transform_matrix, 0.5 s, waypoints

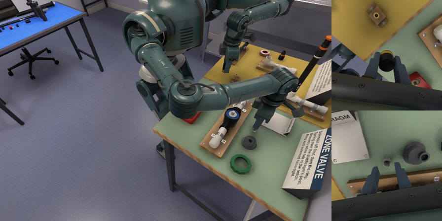R 509 -108 58, 0 0 -100, 10 -99 0, 34. L 276 50 112, 0 0 -100, 59 -81 0, 29. Base. Camera 522 -623 638, -44 45 -77, 76 65 -6
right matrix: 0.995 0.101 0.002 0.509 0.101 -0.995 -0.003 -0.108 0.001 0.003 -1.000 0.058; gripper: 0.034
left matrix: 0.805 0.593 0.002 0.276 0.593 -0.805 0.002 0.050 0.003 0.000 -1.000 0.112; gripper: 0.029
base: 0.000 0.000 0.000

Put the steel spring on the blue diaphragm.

right matrix: 0.995 0.101 0.005 0.509 0.101 -0.995 -0.002 -0.108 0.005 0.002 -1.000 0.021
left matrix: 0.805 0.593 0.003 0.276 0.593 -0.805 0.002 0.050 0.003 0.000 -1.000 0.113; gripper: 0.000
